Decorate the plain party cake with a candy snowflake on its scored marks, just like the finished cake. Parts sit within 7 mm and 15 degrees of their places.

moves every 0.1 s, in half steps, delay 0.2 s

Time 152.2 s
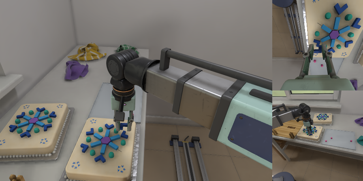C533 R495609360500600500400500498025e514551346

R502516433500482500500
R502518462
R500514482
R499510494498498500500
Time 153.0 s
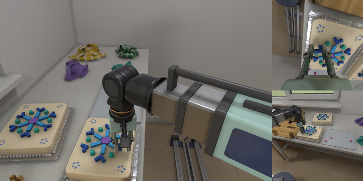C533 R496612344500600500402500481025e516554329

R502522498
R502530498
R500528498
R500522500
R500516500500500502505
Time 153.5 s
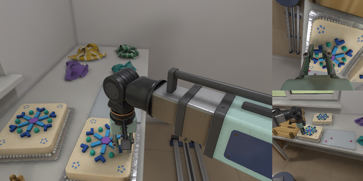C533 R496615344500600500402500481025e516556329

hold
hold
hold
hold
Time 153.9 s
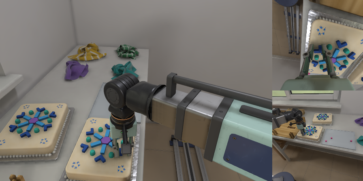C533 R496618344500600500402500481030e516559329

R500496500
R500492500
R500480500
R500466500
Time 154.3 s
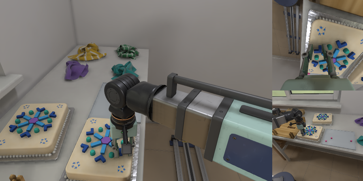C533 R496618344500600500402499481030e516559329

R500444500
R500424500500500498540
R500396500500500500540
R500378500500500500540
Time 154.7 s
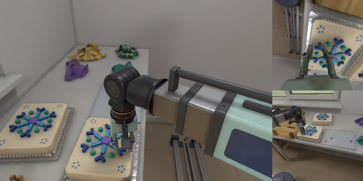C533 R496611344500600500402499481030e516555329

R502376498500500500540
R502388498500500500536
R502410498
R500430500
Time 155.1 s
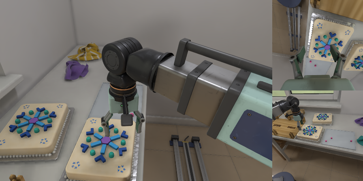C533 R496593344500600500402500481081e516540329

R500454500
R500472500
hold
R500494500
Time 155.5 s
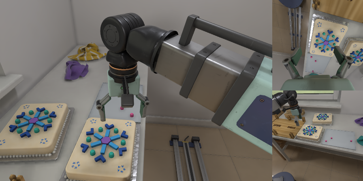C533 R496582344499600500402500481096e516530329

hold
hold
hold
hold
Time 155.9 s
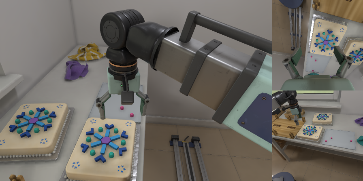C533 R496580344500600500402500481096e516528329

hold
hold
hold
hold
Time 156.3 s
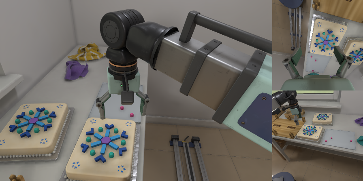C533 R496580344500600500402500481096e516528329

hold
hold
hold
hold
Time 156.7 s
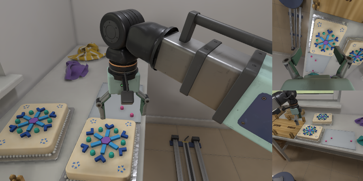C533 R496580344500600500402500481096e516528329

done
